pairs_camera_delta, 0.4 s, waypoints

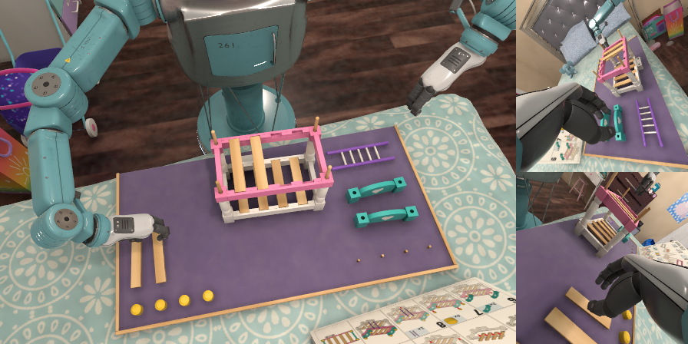R -257 151 812, 4 45 89, 98 -20 6, 34, tips 15 23 125, 24 71 125, 7 71 125. L 354 -151 747, 3 45 89, 76 -59 27, 26, tips 16 -27 124, 24 -67 125, 6 -67 126. Base. Camera 876, -3 -45 -89

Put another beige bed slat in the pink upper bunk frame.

R: position x=+2 y=+20 z=+41 rotation rx=-0.2 ry=+0.0 rz=+0.1 grip=+1 thumb thumb_x=+0 thumb_y=+2 thumb_z=+0 index index_x=+0 index_y=-1 index_z=+0 middle middle_x=+0 middle_y=-1 middle_z=+0 | L: position x=+0 y=+0 z=+0 grip=+1 thumb thumb_x=+0 thumb_y=+0 thumb_z=+0 index index_x=+0 index_y=+0 index_z=+0 middle middle_x=+0 middle_y=+0 middle_z=+0
